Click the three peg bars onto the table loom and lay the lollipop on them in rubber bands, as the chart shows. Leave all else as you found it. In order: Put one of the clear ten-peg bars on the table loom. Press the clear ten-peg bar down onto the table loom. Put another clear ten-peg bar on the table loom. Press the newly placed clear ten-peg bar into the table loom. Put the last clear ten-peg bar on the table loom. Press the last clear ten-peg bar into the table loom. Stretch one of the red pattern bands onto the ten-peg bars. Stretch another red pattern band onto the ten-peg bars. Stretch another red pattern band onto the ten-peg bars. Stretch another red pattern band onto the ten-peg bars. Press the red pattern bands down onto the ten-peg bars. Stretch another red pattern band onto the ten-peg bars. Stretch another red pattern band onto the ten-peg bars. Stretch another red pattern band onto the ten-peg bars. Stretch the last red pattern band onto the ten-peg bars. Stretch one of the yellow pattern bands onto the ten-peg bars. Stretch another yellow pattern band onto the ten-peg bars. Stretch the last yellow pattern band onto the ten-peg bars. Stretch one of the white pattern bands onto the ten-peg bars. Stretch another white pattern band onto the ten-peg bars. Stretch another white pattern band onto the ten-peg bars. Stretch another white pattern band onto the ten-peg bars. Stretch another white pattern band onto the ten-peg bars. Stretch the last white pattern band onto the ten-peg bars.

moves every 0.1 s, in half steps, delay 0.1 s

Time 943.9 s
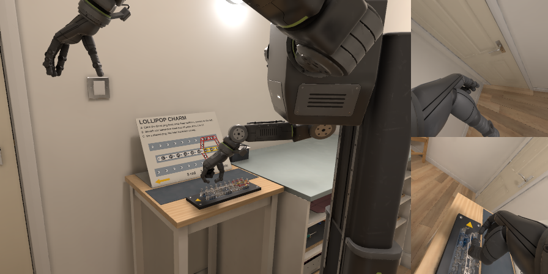C514 R507601493500600501403501475006t525531593i514562597m505536570r492533558l482533551e602545499 L429503412500600500600500492080t513510603i518411604m503411605r489410602l476412586e487451342

Rt521546474i508549484m499584515r494578530l485553532
Rt500541473i507527484m500572487r495579505l484566512
Rt492526481i504509492l486553492
Rt493510492i502501499m500511490l495523488
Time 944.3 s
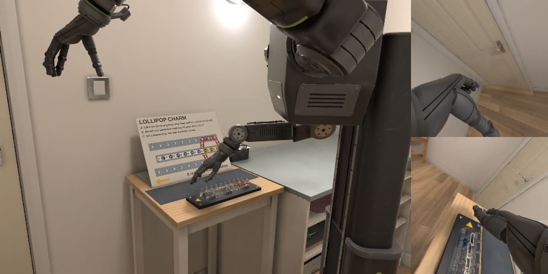C514 R507601493501600501403501475027t555580566i521618584m503621593r486608594l467587584e602545499 L429503412500600500600500492080t513510603i518411604m503411605r489410602l476412586e487451342

Rt496498504i502493506m500483511r500497502
Rt494490512i502487511m501433515r503455514l503481510
Rt487485515i502478516m501410484r505420493l512446505
Rt481484513m501428453r506424460l517434479
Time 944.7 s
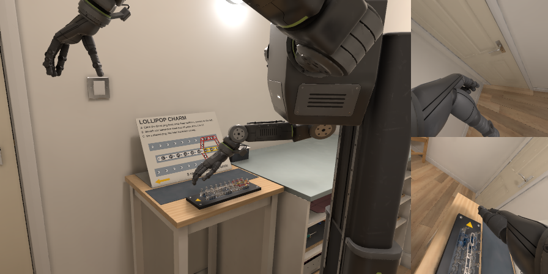C514 R507601493500600501403501475014t548582567i523613589m504605602r486606595l465596578e602545499 L429503412500600500600500492080t513510603i518411604m503411605r489410602l476412586e487451342

Rt484488506r503456452l512452463
Rt490493504i500493503r501490468l506483464
Rt496498500m500500493l503499485
Rt499499500i500497501r500500495l501500495
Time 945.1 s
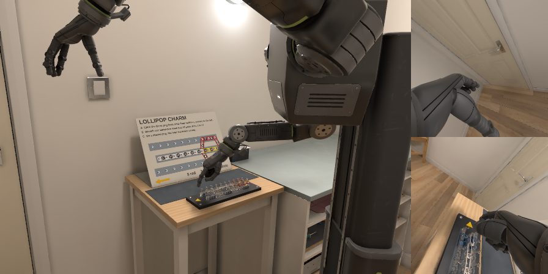C514 R507601493500600501403501475000t528566580i524594601m505533555r492530554l481531550e602545499 L429503412500600500600500492080t513510603i518411604m503411605r489410602l476412586e487451342

R502498502500496500500r500501496l501500497
R504496506500492498500
R510496512502484496500r500501498
R516496522504476492500
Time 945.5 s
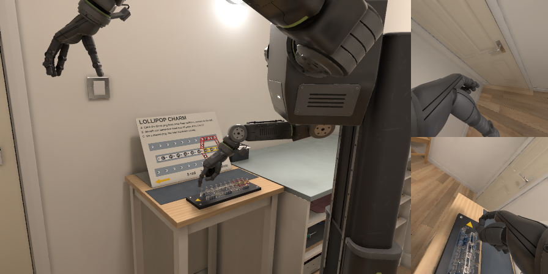C514 R507600494501600501404501472000t528566579i524592602m504533554r492531550l482531546e602545501 L429503412500600500600500492080t513510603i518411604m503411605r489410602l476412586e487451342

R522496528504468488500
R525496534506462486500
R525496532506464488500
R520498528504468490500
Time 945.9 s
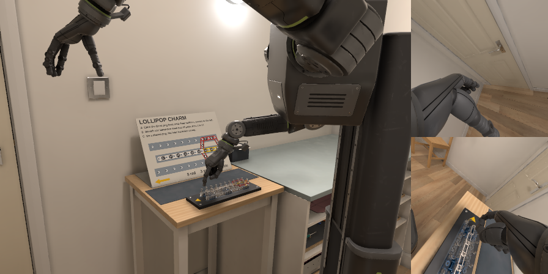C514 R511600499507600504411508455000t528566579i524592602m504533554r492532549l482531546e600539512 L429503412500600500600500492080t513510603i518411604m503411605r489410602l476412586e487451342

R516502520504476492500
R510508512502484494500
R506514506
R504518502500496498500
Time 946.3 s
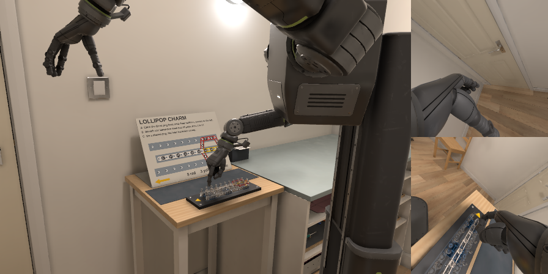C514 R513601502511599507418513444000t528566579i524592602m504533554r492532549l482531546e597534520 L429503412500600500600500492080t513510603i518411604m503411605r489410602l476412586e487451342

R504520500
R504518496
R504516490
R504510484
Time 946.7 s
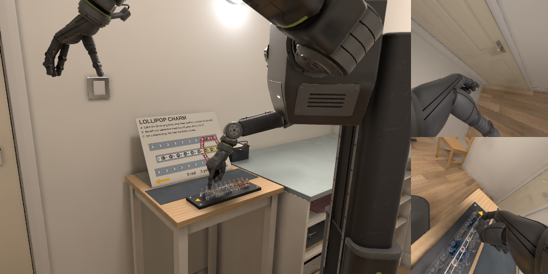C514 R513604502511599507419513443000t528566579i524592602m504533554r492532549l482531546e596535520 L429503412500600500600500492080t513510603i518411604m503411605r489410602l476412586e487451342

R502506480
R498502480
R492502482
R486502484
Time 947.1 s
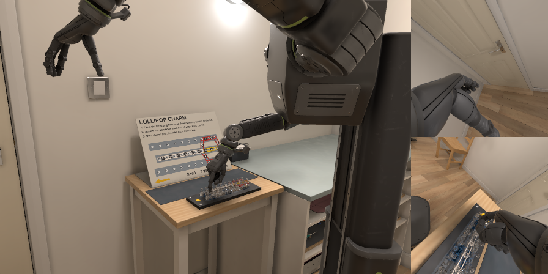C514 R513605500511599507419513443000t528566579i524591602m504533554r492532549l482531546e596536519 L429503412500600500600500492080t513510603i518411604m503411605r489410602l476412586e487451342

R482502490
R480500496
R484500502
R488500506
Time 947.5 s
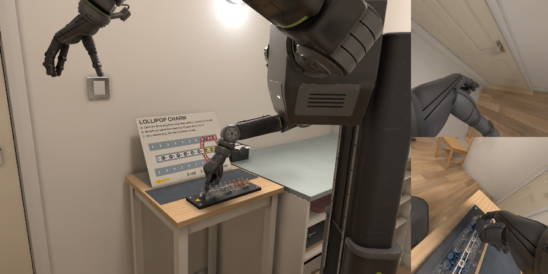C514 R510606498511599507419514443000t528566579i524592602m504533554r492532549l482531546e594538518 L429503412500600500600500492080t513510603i518411604m503411605r489410602l476412586e487451342

R496502504
R506502498
R514500494
R520498494
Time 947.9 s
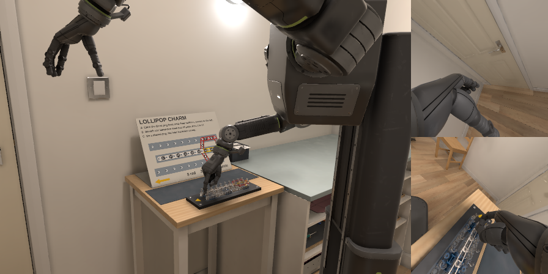C514 R509606499511599507419513443000t528566579i524592602m504533554r492532549l482531546e592539519 L429503412500600500600500492080t513510603i518411604m503411605r489410602l476412586e487451342

R522498498
R522498504i500499501
R520500512e514492498
R514498516e510492502
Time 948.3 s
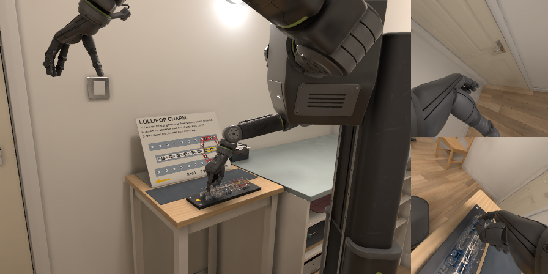C514 R513606499511599507419513443000t528566579i524593602m504533554r492532549l482531546e595537518 L429503412500600500600500492080t513510603i518411604m503411605r489410602l476412586e487451342

R508496518
R502492516
R498484512
R498470506
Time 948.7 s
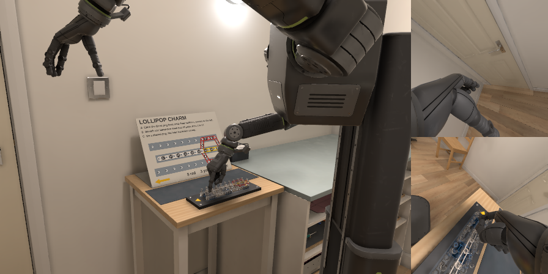C514 R514606502511599507419513443000t528566579i525593602m504533554r492532549l482531546e596536519 L429503412500600500600500492080t513510603i518411604m503411605r489410602l476412586e487451342

R498462500500502502500
R498464494500506502500i498499500
R494474488498514504500i499499500
R488488478496524508500
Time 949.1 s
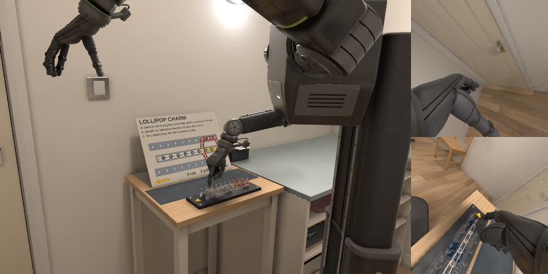C514 R513601502511599507418513444000t528566579i524592602m504533554r492532549l482531546e597534520 L429503412500600500600500492080t513510603i518411604m503411605r489410602l476412586e487451342

R482496470494532512500
R479502466494536514500i500501500
R479504466494536514500
R484504470496532512500
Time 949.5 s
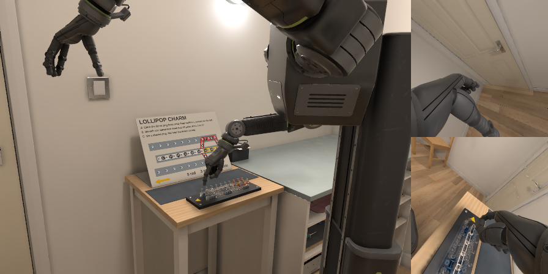C514 R510600498505600503409506460000t528566579i524592602m504533554r492532549l482531546e600539513 L429503412500600500600500492080t513510603i518411604m503411605r489410602l476412586e487451342

R488504476496524510500
R490502484498518508500
hold
R498500496
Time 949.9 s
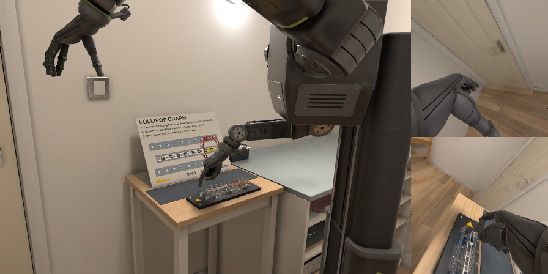C514 R507600494500600500404500473000t528566579i524593602m504533554r492532549l482531546e602544503 L429503412500600500600500492080t513510603i518411604m503411605r489410602l476412586e487451342

hold
hold
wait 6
R502488498
R504480500
